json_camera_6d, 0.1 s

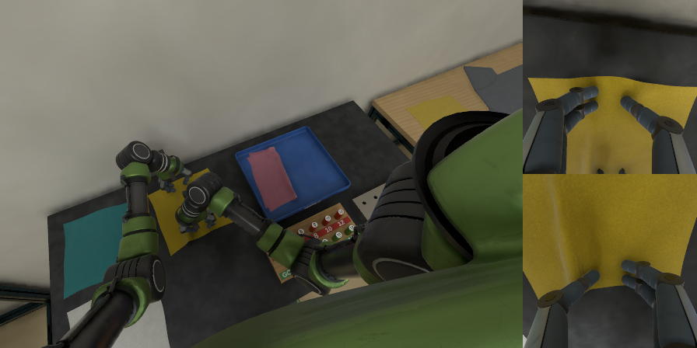R -206 178 826, 3 49 87, 89 -42 21, 30, tips 0 -23 145, 12 24 146, -12 24 146. L -310 40 907, -3 51 86, 89 -38 26, 31, tips 0 24 145, 12 -24 146, -12 -24 146. Base. Camera 821, 0 -50 -86
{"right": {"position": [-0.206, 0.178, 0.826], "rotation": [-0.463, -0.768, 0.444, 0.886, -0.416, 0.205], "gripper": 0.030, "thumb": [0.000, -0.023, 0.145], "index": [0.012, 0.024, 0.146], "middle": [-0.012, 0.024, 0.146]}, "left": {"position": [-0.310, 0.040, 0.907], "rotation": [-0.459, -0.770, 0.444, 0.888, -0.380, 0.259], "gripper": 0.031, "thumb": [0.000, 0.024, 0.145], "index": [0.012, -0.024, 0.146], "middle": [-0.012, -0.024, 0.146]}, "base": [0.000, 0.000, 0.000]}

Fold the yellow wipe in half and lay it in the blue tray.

{"right": {"position": [-0.207, 0.179, 0.828], "rotation": [-0.463, -0.767, 0.445, 0.886, -0.417, 0.202], "gripper": 0.014, "thumb": [0.000, -0.018, 0.143], "index": [0.012, 0.019, 0.145], "middle": [-0.012, 0.019, 0.145]}, "left": {"position": [-0.311, 0.041, 0.909], "rotation": [-0.459, -0.769, 0.445, 0.888, -0.378, 0.262], "gripper": 0.011, "thumb": [0.000, 0.012, 0.141], "index": [0.012, -0.016, 0.144], "middle": [-0.012, -0.015, 0.144]}, "base": [0.000, 0.000, 0.000]}
